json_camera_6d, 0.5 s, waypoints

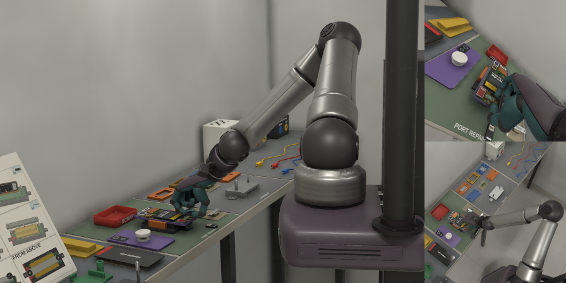R -59 195 1777, -3 96 28, -87 -17 47, 7, tips 18 31 106, 18 62 108, 7 44 74, -10 40 66, -21 39 60. Camera 638, -4 -97 -24
{"arm": {"position": [-0.059, 0.195, 1.777], "rotation": [-0.494, 0.233, -0.838, -0.869, -0.165, 0.467], "gripper": 0.007, "thumb": [0.018, 0.031, 0.106], "index": [0.018, 0.062, 0.108], "middle": [0.007, 0.044, 0.074], "ring": [-0.010, 0.040, 0.066], "little": [-0.021, 0.039, 0.060]}}

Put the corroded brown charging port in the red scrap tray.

{"arm": {"position": [-0.057, 0.200, 1.777], "rotation": [-0.501, 0.222, -0.837, -0.865, -0.171, 0.472], "gripper": 0.000, "thumb": [0.017, 0.036, 0.107], "index": [0.018, 0.057, 0.108], "middle": [0.007, 0.044, 0.075], "ring": [-0.010, 0.040, 0.066], "little": [-0.021, 0.039, 0.059]}}
